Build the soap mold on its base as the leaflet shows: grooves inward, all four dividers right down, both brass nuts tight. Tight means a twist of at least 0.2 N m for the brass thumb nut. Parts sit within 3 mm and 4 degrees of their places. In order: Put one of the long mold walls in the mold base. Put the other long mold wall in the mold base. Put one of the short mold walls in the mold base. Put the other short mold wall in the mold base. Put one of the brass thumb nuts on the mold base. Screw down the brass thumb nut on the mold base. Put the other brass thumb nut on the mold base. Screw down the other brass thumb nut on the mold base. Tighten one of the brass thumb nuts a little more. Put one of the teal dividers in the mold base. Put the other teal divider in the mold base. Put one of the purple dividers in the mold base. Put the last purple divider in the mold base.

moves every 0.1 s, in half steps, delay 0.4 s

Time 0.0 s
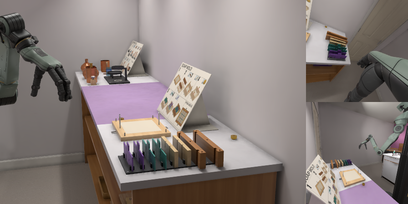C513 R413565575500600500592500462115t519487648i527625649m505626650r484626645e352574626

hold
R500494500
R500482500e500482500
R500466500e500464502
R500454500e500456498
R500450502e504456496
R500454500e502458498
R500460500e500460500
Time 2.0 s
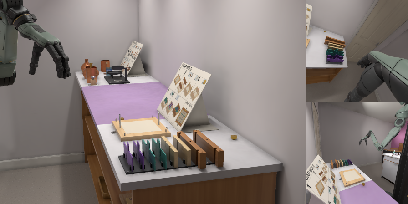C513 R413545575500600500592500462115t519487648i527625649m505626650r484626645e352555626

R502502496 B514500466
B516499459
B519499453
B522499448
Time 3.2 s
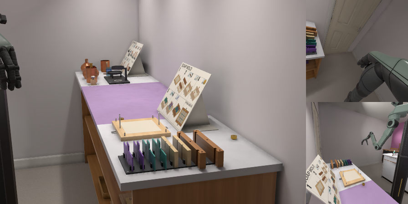C513 R388545532500600500573500432115t519487648i527625649m505626650r484626645e349555603

B523499445
B521499450
B519499455
B516499461
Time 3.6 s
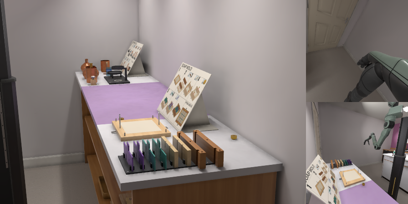C513 R368545512500600500558500419115t519487648i527625649m505626650r484626645e344555590

B513499469
B509499477
R502498502 B506499485
B503500492
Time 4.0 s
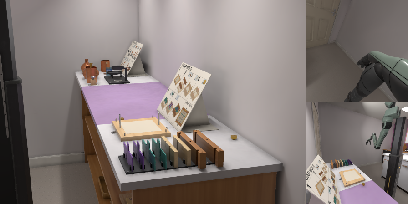C513 R351545500500600500545500411115t519487648i527625649m505626650r484626645e338555580

R502500502 B504500498
R502500502 B509500502
B518500505
B526500508
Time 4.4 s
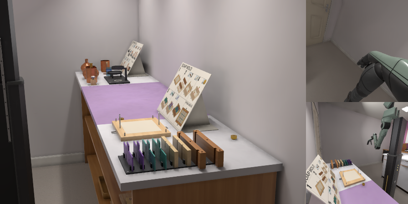C513 R343545496500600500540500408115t519487648i527625649m505626650r484626645e335555576

B533500511
B540500512
B546500513
B551501515
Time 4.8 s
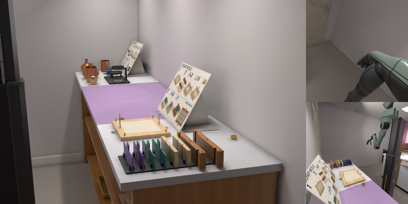C513 R346545492500600500540500408115t519487648i527625649m505626650r484626645e337555572

B555501516
B558501514
B561501515
B562501516
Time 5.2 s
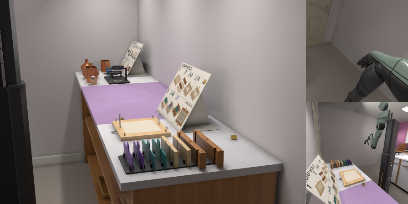C513 R359545475500600500543500410115t519487648i527625649m505626650r484626645e346555556

B562501515
B561501515
B558501514
B555501513
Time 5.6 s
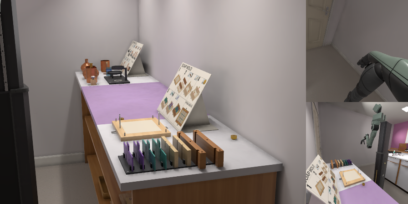C513 R378545452500600500547500412115t519487648i527625649m505626650r484626645e361555534

B550501512
B545500510
B539500508
B532500509
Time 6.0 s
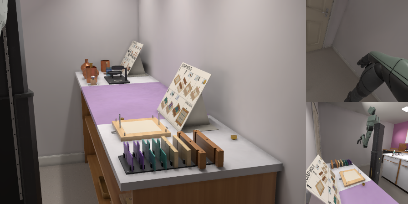C513 R395545433500600500551500414115t519487648i527625649m505626650r484626645e377555510

B525500508
B517500504
B509500502
hold
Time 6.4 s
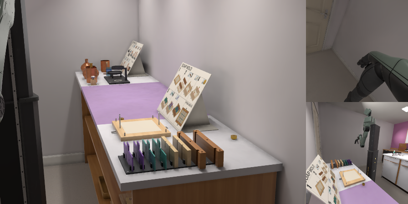C513 R412546415500600500554500416115t519487648i527625649m505626650r484626645e390555493

hold
hold
hold
hold
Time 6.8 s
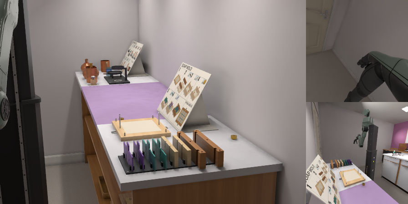C513 R418546410500600500555500417115t519487648i527625649m505626650r484626645e396555487

B500500501
B500500506
B500500516
B500500528
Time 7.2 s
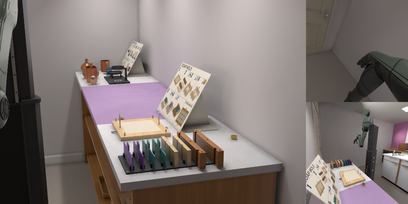C513 R417545410500600500555500416115t519487648i527625649m505626650r484626645e395555487

R504500500 B500500538
B500500546
R504500502 B500500553
B500500558
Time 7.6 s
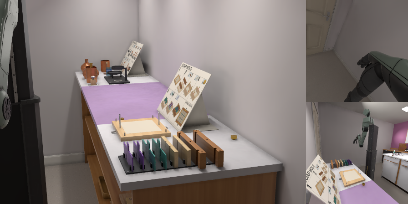C513 R422545412500600500558500418115t519487648i527625649m505626650r484626645e397555487

B500500561
B500500561
B500500559
B500500555
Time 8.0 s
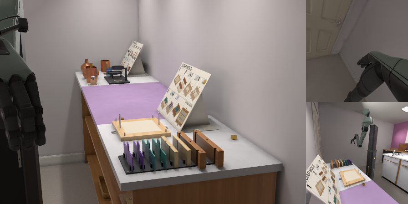C513 R443545419500600500569500428115t519487648i527625649m505626650r484626645e406555490

B500500549
B500500541
B500500531
R498500498 B500500521
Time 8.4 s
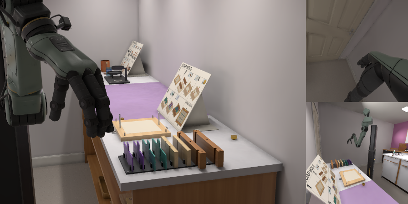C513 R465545431500600500580500440115t519487648i527625649m505626650r484626645e418555495

B500500510
R498500498
hold
hold
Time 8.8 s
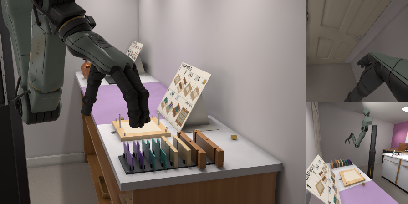C513 R481545443500600500587500451115t519487648i527625649m505626650r484626645e426555500

hold
R500500500
hold
hold
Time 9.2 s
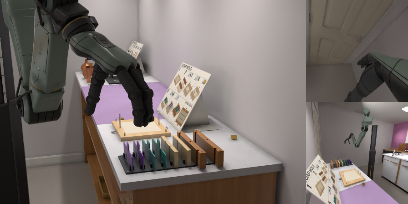C513 R482545444500600500588500452115t519487648i527625649m505626650r484626645e426555501

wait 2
Ri501500500m501500500r500482501
Ri503500500m502500500r500449490
Rm502500500r502427457
Rm502500500r503446438
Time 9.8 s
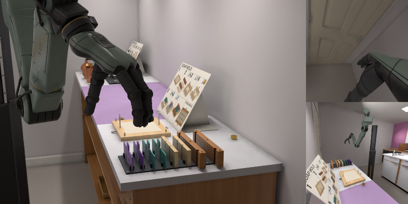C513 R482545444500600500588500452115t519487648i527625649m505626650r484626645e426555501

Rr502478449
Rr501499480
Rr500500493
R500500502t500501500i500496501m500499500r500500497
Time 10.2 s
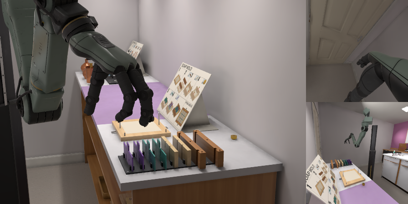C513 R482545444500600500588500452115t519487648i530625649m507626650r484570631e426555501

R507506517t500504501i500493501m500496500
R517516541498498498500t500507501i501491500m500492500
R528524570489496493500t500509501i501490500m500490500
R536532597483492485500t500511500i500490500m500489500
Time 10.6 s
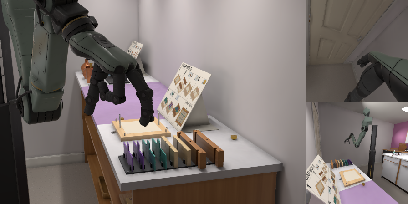C513 R482545444500600500588500452115t519487647i530625649m508626650r486549582e426555501

R539534609479488484500t500511500i500490500m500489500
R538534605475486484500t500511500i500490500m500489500
R536534599475486484500t500510500i500490500m500490500
R536534597477486486500t500511500i500489500m500490500
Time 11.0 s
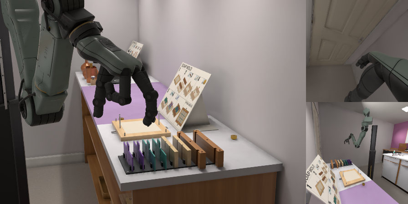C513 R485549452502600497589496454102t520494649i531614650m508618650r486548580e425559509

R538532597479486490500t500510500i500489500m500489500
R537530593481488491500t500510500i500489500m500489500
R535530590483488493500t500510500i500490500m500489500
R535530588486488497500t500509500i500495500m500489500
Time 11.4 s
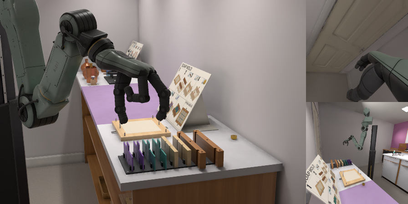C513 R495556474515597479591478465075t520508649i531601650m508604650r486548580e413567534

R537530587488488499500t500509500i500494500m500495500
R539530589490488501500t500503500m500495500
R539530591492488503500t500504500i500497500
R540530595494488504500t500504499i500497499m500497499
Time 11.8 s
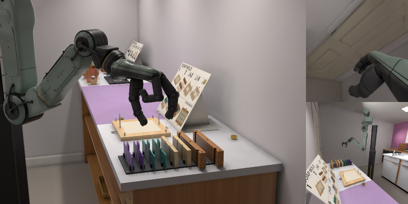C513 R503562495523591466592468477048t520521649i531587650m508590650r486548580e398569547

R542532599494486506500t500501500i500500499m500499500
R547534607497486508500t500501500
R549536611497486510500t500508499i500497500m500496499r500500498
R551538612497486512500t500501500i500502501m501500500r501500500
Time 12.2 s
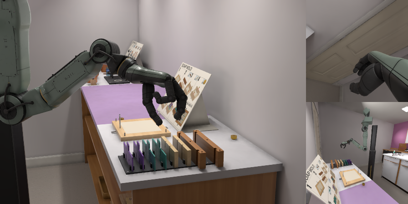C513 R511568514525588460594468488034t520528649i531581650m508582650r486548580e393568547

R551540614499486512500i500501501m500501500r500500501
R549538614499484512500r500500501
R549540612499484514500
R549542611499486514500
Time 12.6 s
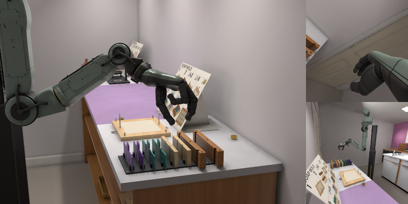C513 R520575534524588458596472497031t520530649i531581649m508581650r486548580e401569546

R549544612497486514500
R549546612495486514500
R549546609493488513500
R544548599493488511500
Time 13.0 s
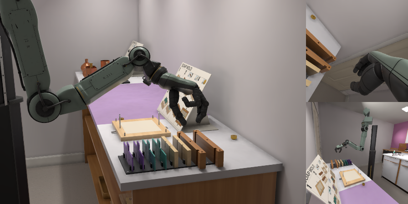C513 R532585563519589458598483510031t520531649i531581650m508581650r487548580e416567551

R539548587495490508500
R532548572496494506500
R524548556500494502500
R515540535502496500500
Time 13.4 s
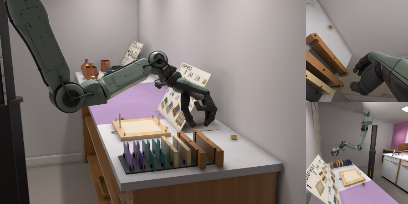C513 R542595587514588454598495519031t520531649i531581650m508581650r487548580e432562563

R507528515
R504512504
R502504498
hold
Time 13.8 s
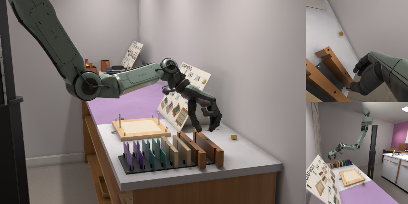C513 R549606604512586451597501525031t520531649i531581650m508581650r487548580e442556573

hold
hold
R500510498
R500522496
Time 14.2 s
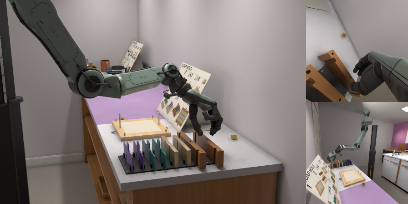C513 R550609607512587452597500525031t520531649i531581650m508581650r487548580e444555575

R500532496
R500534500
R500530500
R500522500t500502500i500497500m500499500
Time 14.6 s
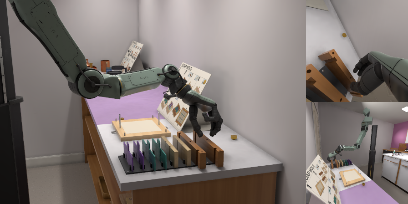C513 R550611606512587452597500525031t520531649i531581650m508581650r487548580e444555574

R500514500t500505500i500494500m500496500
R500506500t500505500i500494500m500496500
Rt500505500i500494500m500495500
Rt500504500i500499499m500495500
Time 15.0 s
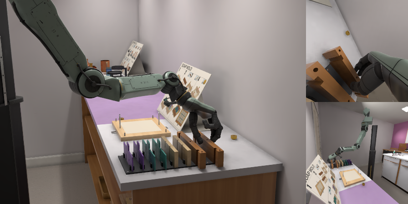C513 R550618606512587452597500525031t520531649i531581650m508581650r487548580e444554575

Rt500499500m500495500
Rt500501500i500497500m501500500
Rt501510497i499493499m500497498r500500498
Rt502519494i498489497m500494496r500500496
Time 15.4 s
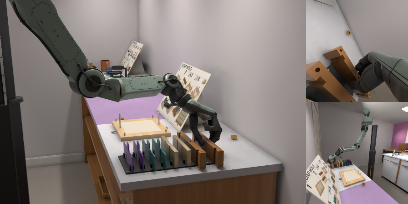C513 R551619606512587452597500525020t520536649i531575651m508576650r487548580e444554575

R500498500t502524492i498487496m499490496
R500478500t502522493r500500496
R498456502500498500500r500500497
R485438517500488498500r500500497
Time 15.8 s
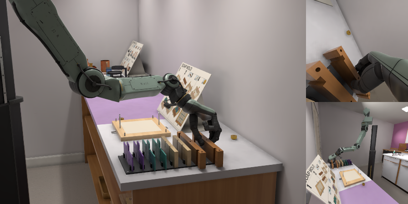C513 R550619606512587452597500525018t520537649i531574650m508575649r487548578e444554575

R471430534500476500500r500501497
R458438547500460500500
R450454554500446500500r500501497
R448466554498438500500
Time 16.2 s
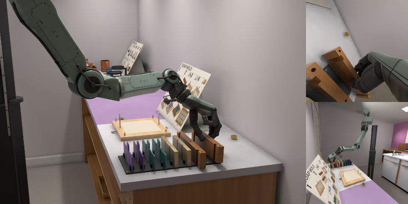C513 R550613607513587452596500527017t519538648i531573650m508574649r487549574e444555574

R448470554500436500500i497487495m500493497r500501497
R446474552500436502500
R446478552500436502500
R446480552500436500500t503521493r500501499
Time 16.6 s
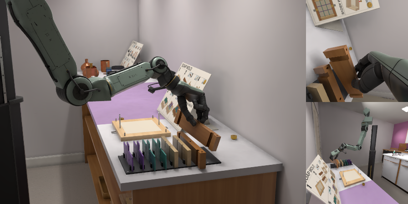C513 R541601618529587459582500558015t519539648i531573650m508572649r487550570e434560570

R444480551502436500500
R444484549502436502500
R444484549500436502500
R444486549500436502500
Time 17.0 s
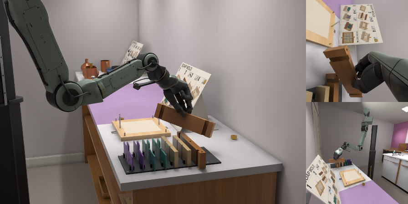C513 R530596630545586477545500589015t519539648i531573650m508572649r487551568e427563565

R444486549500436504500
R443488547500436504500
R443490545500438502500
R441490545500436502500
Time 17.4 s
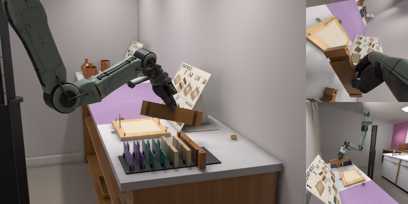C513 R517592642551586501497501600015t519539648i531573650m508572649r486551567e425564563

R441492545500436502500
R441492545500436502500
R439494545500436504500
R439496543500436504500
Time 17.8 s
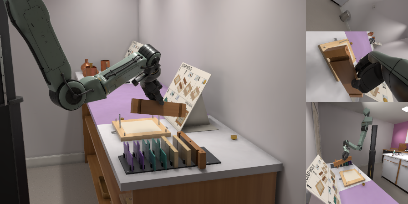C513 R504590653545586524451501587015t519539648i531573650m508572649r486551567e430562566

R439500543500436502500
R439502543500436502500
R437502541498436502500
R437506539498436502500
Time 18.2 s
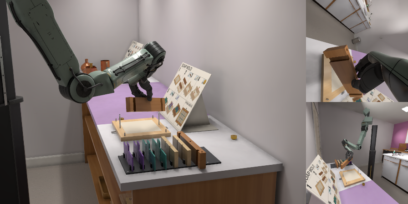C513 R492589662531586540420501559015t519539648i531573650m508572649r486551567e436558573

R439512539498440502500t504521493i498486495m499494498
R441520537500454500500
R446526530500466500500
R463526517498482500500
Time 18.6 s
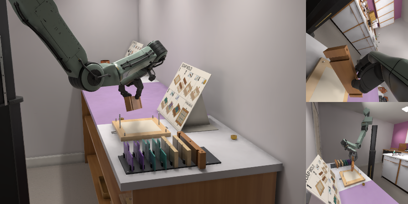C513 R475590673505586550400500508015t519539648i531573650m508572649r486551567e442551585

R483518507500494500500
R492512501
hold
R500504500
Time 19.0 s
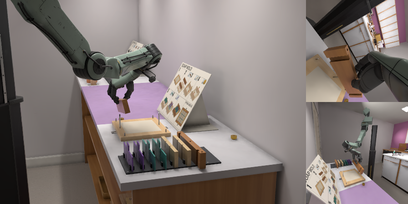C513 R462595681488587549403500476015t519539648i531573650m507572649r486551567e444544597

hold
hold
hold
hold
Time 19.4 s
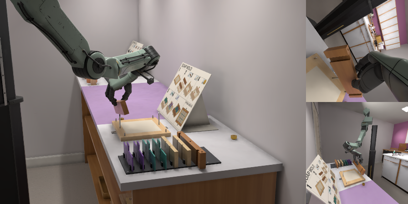C513 R461597681487586549403500475014t519539648i531573650m507572649r486551567e443543598

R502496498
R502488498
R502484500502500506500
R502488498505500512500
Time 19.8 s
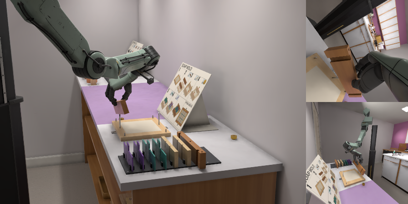C513 R461597681487586549403500475014t519539648i531573650m507572649r486551567e443543598

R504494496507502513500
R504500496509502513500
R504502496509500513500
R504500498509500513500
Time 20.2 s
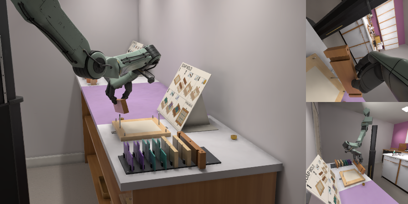C513 R461595681485585550403497475015t519539648i531573650m507572649r486551567e444543598

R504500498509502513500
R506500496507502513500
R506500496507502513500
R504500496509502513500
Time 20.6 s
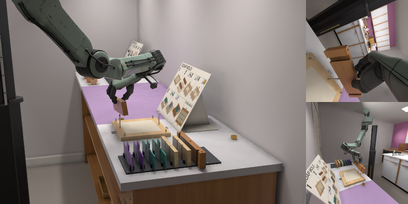C513 R461594681476580555404489475015t519539648i531573650m507572649r486551567e446542597

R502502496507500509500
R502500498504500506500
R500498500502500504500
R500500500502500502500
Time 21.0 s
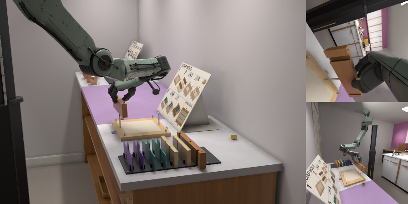C513 R462595680469574560405480475015t519539648i531573650m507572649r486551567e450541597

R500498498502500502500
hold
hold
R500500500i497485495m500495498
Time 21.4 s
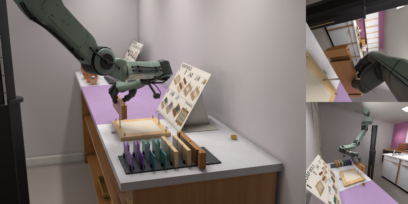C513 R462595680466570562406477475015t519539648i531573650m507572649r486551567e451540596

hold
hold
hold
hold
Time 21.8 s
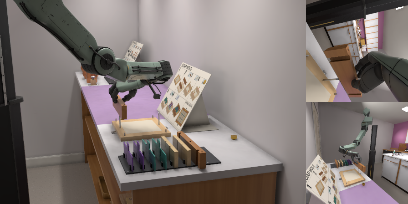C513 R462595680465569563406476475015t519539648i531573650m507572649r486551567e452540596

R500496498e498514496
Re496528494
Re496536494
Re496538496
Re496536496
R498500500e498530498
